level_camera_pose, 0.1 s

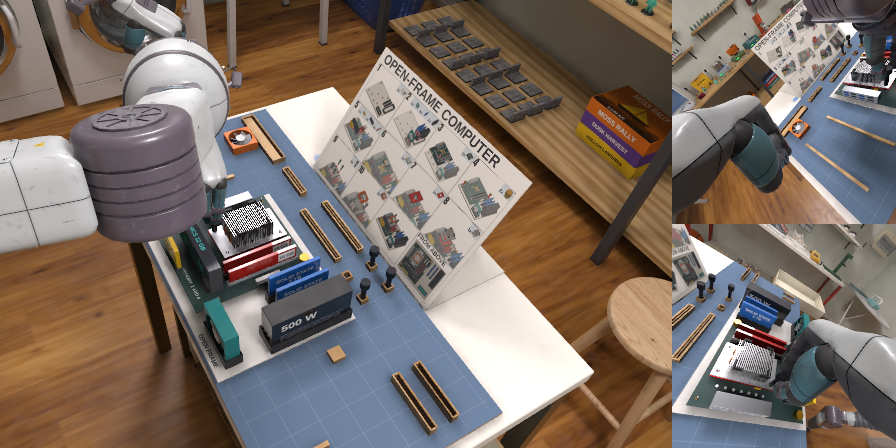R -159 819 749, 0 100 0, 30 0 -95, 9, tips 22 37 153, 23 79 155, 9 53 89. L -287 743 1039, 0 100 1, -100 0 -9, 0, tips 30 -54 100, 26 -60 154, 8 -54 93. Camera 926, 6 75 66, 100 -8 0
R460705437500600500530500405009t500500500i500500500m500500500 L428686510500600501400500491000t500500500i500500500m500500500

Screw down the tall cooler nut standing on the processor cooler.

R462704440500600500535500406009m500500502 Lt501500501m500500501
